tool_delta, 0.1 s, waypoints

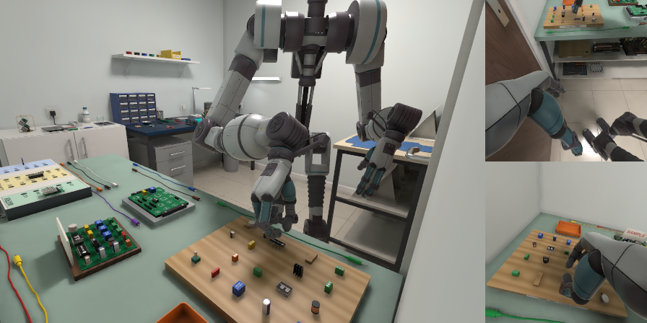R 94 317 466, 23 94 -26, -74 0 -67, 4, tips 24 41 133, 27 76 135, 9 54 93. L 448 326 838, -22 88 42, 33 -34 88, 119, tips 21 14 152, 30 -130 154, 6 -130 154. Base. Camera 376, 1 31 95, 100 -2 0

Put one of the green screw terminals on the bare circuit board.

R532491512500501499501t500501500i501501501m500500500 L500500500501499500500t500500500i500500500m500500500 B500500500
